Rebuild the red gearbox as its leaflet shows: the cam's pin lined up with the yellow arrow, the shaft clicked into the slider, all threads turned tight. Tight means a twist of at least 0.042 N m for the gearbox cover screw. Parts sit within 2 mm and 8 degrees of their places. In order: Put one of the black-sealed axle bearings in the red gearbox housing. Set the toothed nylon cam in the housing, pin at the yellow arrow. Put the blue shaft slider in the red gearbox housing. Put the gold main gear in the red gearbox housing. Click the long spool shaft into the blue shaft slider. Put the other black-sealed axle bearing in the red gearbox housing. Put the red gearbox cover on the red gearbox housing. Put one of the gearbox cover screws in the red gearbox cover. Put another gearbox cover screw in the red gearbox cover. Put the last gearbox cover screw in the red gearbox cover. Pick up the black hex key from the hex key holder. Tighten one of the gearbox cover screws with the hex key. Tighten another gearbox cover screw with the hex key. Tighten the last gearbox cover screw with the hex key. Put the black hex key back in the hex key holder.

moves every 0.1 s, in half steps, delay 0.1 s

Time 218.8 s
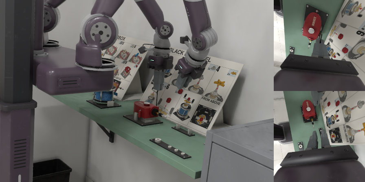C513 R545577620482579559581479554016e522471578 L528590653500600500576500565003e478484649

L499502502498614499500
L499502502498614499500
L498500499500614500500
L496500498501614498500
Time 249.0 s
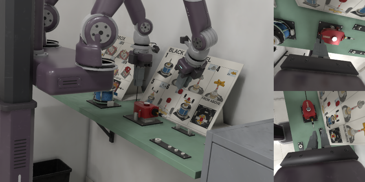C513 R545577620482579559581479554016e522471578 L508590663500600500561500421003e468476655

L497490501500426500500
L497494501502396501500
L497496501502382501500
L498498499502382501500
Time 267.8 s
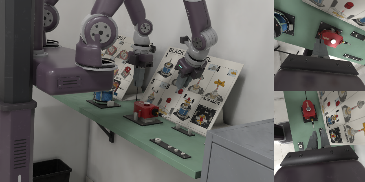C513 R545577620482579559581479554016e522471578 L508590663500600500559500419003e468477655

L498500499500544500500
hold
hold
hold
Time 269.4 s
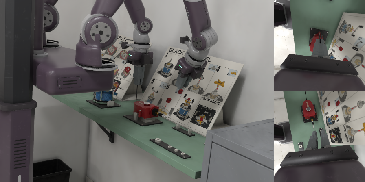C513 R545577620482579559581479554016e522471578 L508589663500600500563500578003e467476655

L497498501500380500500
L500498500499380502500
L498498499500380500500
L498500499502380501500
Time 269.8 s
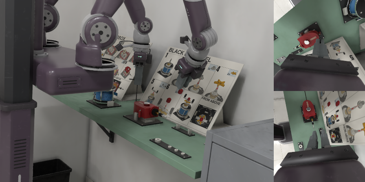C513 R545577620482579559581479554016e522471578 L508589663500600500481500598003e467476655

L497498501500382500500
L498498499500380500500
L498498499500380500500
L497500501500380500500
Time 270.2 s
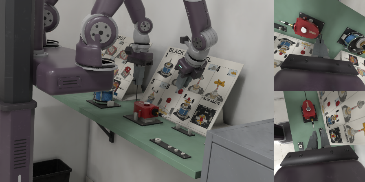C513 R545577620482579559581479554016e522471578 L508589663500600500413500549003e467476655

L497498501500380500500
L498498499502380501500
L500498500502380501500
L497498501501380498500
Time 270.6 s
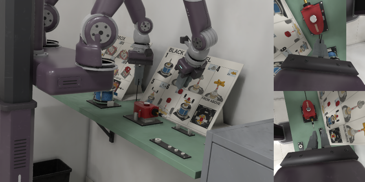C513 R545577620482579559581479554016e522471578 L508589663499600500407499464003e468476655

L497498501501380498500
L498500499502388501500
L498502499502430501500
L499504502500474500500
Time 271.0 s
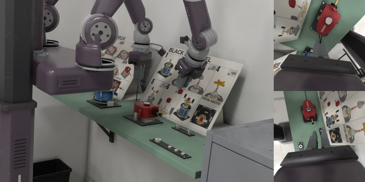C513 R545577620482579559581479554016e522471578 L508589663500600500452500412003e467476655

L497506501
L497506501500498500500
hold
hold
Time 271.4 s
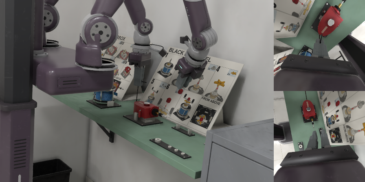C513 R545577620482579559581479554016e522471578 L508590663500600500457500410003e468476655

hold
L498504499500510500500
L498502499500524500500
L498502499498550499500
L496500498498584499500
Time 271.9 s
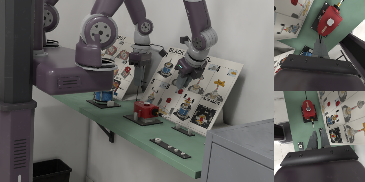C513 R545577620482579559581479554016e522471579 L508590663500600500447500415003e468476655

L496500500498604499500
L495502497500612500500
L495502497500612500500
L493500501498612499500
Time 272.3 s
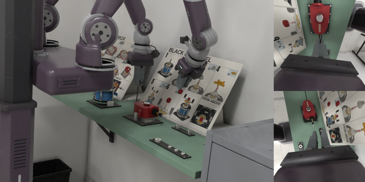C513 R545577620482579559581479554016e522471578 L508590663500600501404500474003e468476654

L495500502497612501500
L497500501499610502500
L497502501500610500500
L497500501500612500500
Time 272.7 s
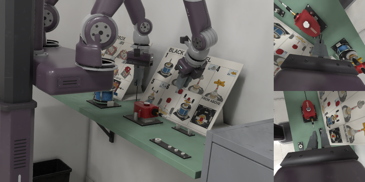C513 R545577620482579559581479554016e522471578 L508590663500600500409500542003e468476655

L496500503500612500500
L496502503500612500500
L497502501500610500500
L497502501500610500500
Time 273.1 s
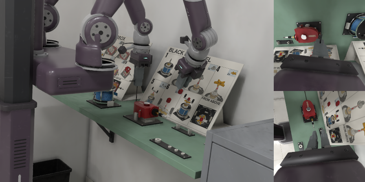C513 R545577620482579559581479554016e522471578 L508590663500600500478500598003e468476655

L497500501500612500500
L496500503498612499500
L496502503498610499500
L496500503501610498500
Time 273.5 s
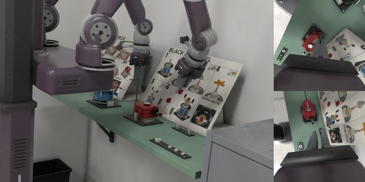C513 R545577620482579559581479554016e522471578 L508590663500600499555501583003e468476655

L496500503501612498500
L499502502500612500500
L499500502500612500500
L498500499501612498500
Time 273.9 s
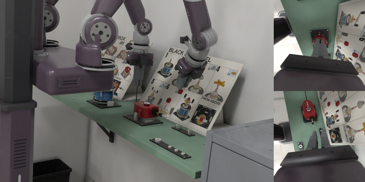C513 R545577620482579559581479554016e522471578 L508590664500600499598500517003e468477655

L498498499501610498500
L500500500500610500500
L497498501500484500500
hold
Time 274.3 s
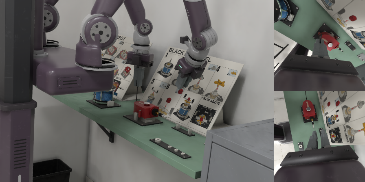C513 R545577620482579559581479554016e522471578 L508590663500600500587500450003e468477655

hold
hold
hold
R490508510500496500508 L498494499500486500500
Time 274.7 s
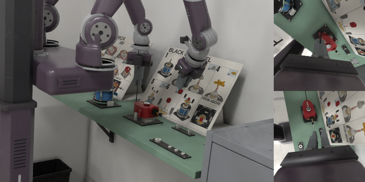C513 R545577620482579559581479554016e522471578 L508590663500600500597500475003e468476655

R479518523500490500500 L498490499500474500500
R468526535498486499500 L497482501500476500500
R464532542498484499500 L496478500498484499500
R466530538500484500500 L496480491493482501500
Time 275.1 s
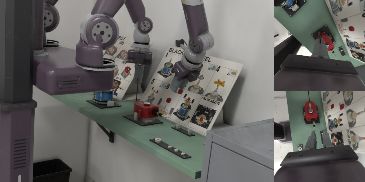C513 R540581625477579556577479560024e523473582 L508588663500600500599500489003e467475654

R472524530500486500500 L495486479487474502500
R481516519501490498500 L495500459476458503500
R486510513 L496516441464440503500
R492504507 L503522427452422504500
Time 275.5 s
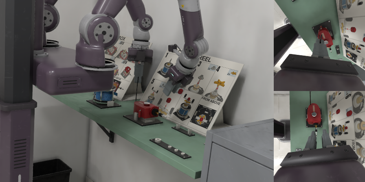C513 R535587631473579554571479567024e525477588 L507587655501599484598502520003e466475655

R495500504500498500500 L516518420444412502500
L528520422440408502500
L537522431437408502500
L546522452438414501500
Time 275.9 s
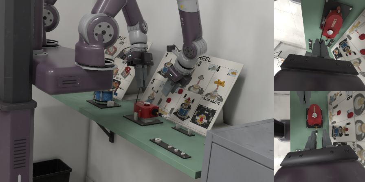C513 R534587631472579554571479568024e525478589 L514587641522586455567520571007e467479658

L549514477444422499500
L546500495452430497500
L538494505460440494500
L529492509470452493500
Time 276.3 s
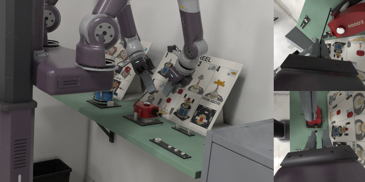C513 R535587631472579554571479568024e525478589 L524589638550568446527547584006e467487661

L521492511478462495500
L515494510484474496500
L510496507490484497500
L504498505
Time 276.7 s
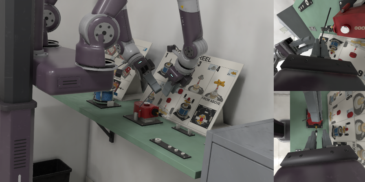C513 R535587631472579554571479568024e525478589 L528588640562559449512557581006e467490661

L499498502498496499500
hold
hold
hold
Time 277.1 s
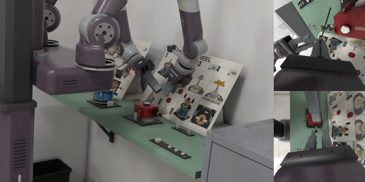C513 R535587631472579554571479568024e525478589 L529588641563559450511557581006e466490661

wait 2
R494498494507488492500
R488496489511476483500
R481496485518462476500
R476496480522450468500
R474494477527438458500
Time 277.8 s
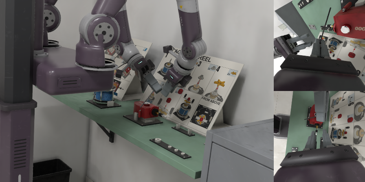C513 R533587629472578556557466575024e524478587 L528588641563559450511558581006e466490661

R471492473532430454500
R470492472534426450500 L498498499497498501500
R468492471535428448500 L498498495495496502500
R469494474535432448500 L499496490491494504500
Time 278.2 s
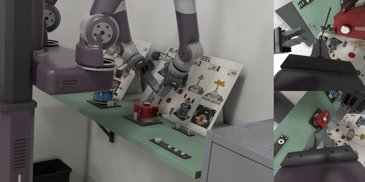C513 R527585623468573560494435576024e521478581 L529588640564558450510559580006e467490661

R470494475534436450500 L498494487486490509500
R474494477529442454500 L498494483483488511500
R476494480525452461500 L498494478480486512500
R481496485521462470500 L498492478477486513500
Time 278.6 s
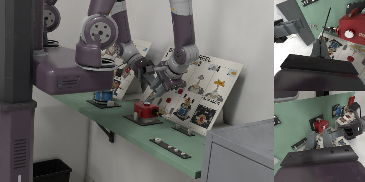C513 R522584618466570564443431545024e518479576 L529587637564557448500567574006e467490660

R486496488516470475500 L498492478477484513500
R489498492512478482500 L498492478477484513500
R490498493508484489500 L500492479477486513500
R493498496503492495500 L498492483481488510500
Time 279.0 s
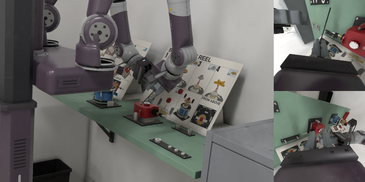C513 R519584616465568565426437526024e517479575 L529586633565555447487577563006e468490658

L497494485485490508500
L495496488488492505500
L498496492493494505500
L499498497496498503500
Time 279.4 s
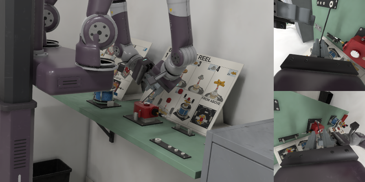C513 R519584615464567565424439522024e517479574 L529585630566552445477583551006e469490656

hold
hold
hold
hold
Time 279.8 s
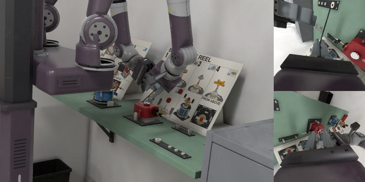C513 R519584615464567565424439522024e517479574 L529585630565552445477583550006e469490657

hold
R498498499501500498500
hold
hold
R497498501
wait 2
R496504507500500500492
R493510512
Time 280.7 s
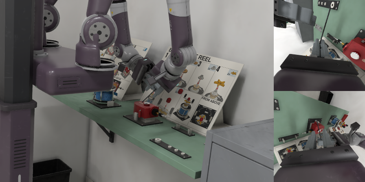C513 R519584615465567565424439522024e517479574 L529585630565552445477583550006e469490657

R490516518498498499500
R490518519
R490518519
R490514515500500500500
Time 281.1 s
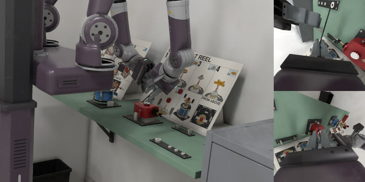C513 R517587619464568564423439522016e518482578 L529585630565552445477583550006e469490657

R493508510
R494504506
R496502503
hold
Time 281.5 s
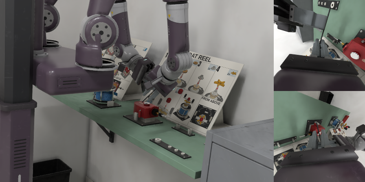C513 R516590621464568564424439522016e519484579 L529585630565552445477583550006e469490657

hold
R497498501500500500484
hold
hold
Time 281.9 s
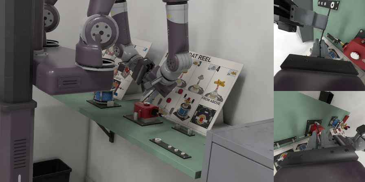C513 R516590621464568564424439522003e519484579 L529585630565552445477583550006e469490657

R498498499
hold
hold
L496498500500500500524
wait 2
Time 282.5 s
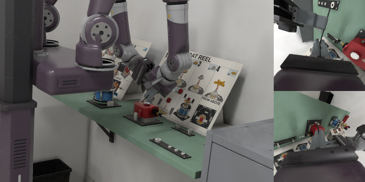C513 R516590621464568564424439522002e519484579 L529585630565552445477583550023e469490657

hold
hold
hold
L485488510500500500520
L472478523
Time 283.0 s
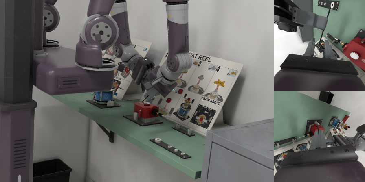C513 R516590621464568564424439522002e519484579 L528584630565552445476583550030e468489657

L461468534
L455464537502500501500
L459470534509500509500
R500500500498502499500 L467480528516500518500
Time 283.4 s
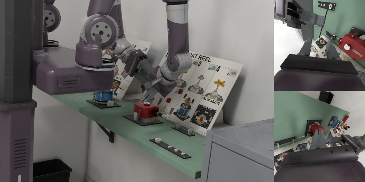C513 R516590621464568564424439522002e519484579 L520578637564555446474581552050e460482661

R513504493492512502500 L472486523520500522500
R527510483484524509500 L472486523521500525500
R544518474475538513500 L476488519516502520500
R557524470468550517500 L483490514511502513500
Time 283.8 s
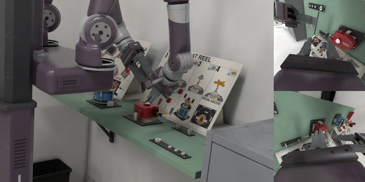C513 R522592618470573561432438540002e520483578 L514575642554570454462569562050e455472658

R573530462464564519500 L492494507508500507500
R583534456462576520500
R589536453463582518500
R590534451466586516500
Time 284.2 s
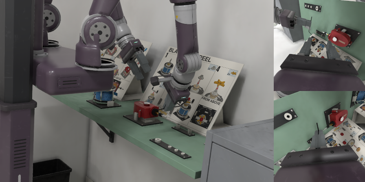C513 R539599610487585552473447580002e525484577 L513575643552573457460566564050e454471658

R590534451471590512500
R587532452477590508500
R585530453482588504500
R581528455488584501500
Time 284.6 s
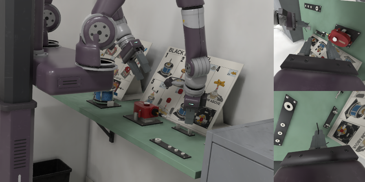C513 R558607601508592538532462587002e530488576 L513575643552573457460566564050e454471658

R572524459492576498500
R560520464495566497500
R549520472498554495500
R536522479500542496500
